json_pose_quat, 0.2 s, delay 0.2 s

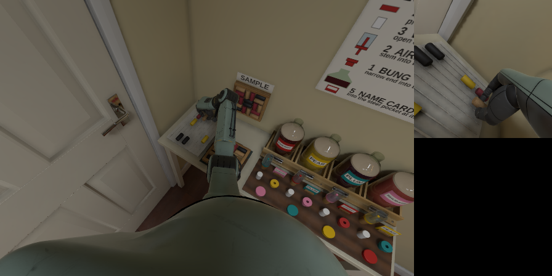R 734 284 38, 18 2 -98, 22 97 6, 7, tips 20 37 149, 21 74 150, 8 52 86, -13 49 76. Base. Head 21 55. Camera 98 26 802, 53 21 -82, 36 -93 0
{"arm": {"position": [0.734, 0.284, 0.038], "rotation": [0.089, 0.113, 0.989, 0.022], "gripper": 0.007, "thumb": [0.020, 0.037, 0.149], "index": [0.021, 0.074, 0.150], "middle": [0.008, 0.052, 0.086], "ring": [-0.013, 0.049, 0.076]}, "base": [0.000, 0.000, 0.000], "head": [0.372, 0.959]}

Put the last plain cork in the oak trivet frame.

{"arm": {"position": [0.703, 0.243, 0.070], "rotation": [0.088, 0.112, 0.990, 0.002], "gripper": 0.000, "thumb": [0.019, 0.045, 0.147], "index": [0.022, 0.066, 0.148], "middle": [0.008, 0.053, 0.079], "ring": [-0.013, 0.050, 0.071]}}
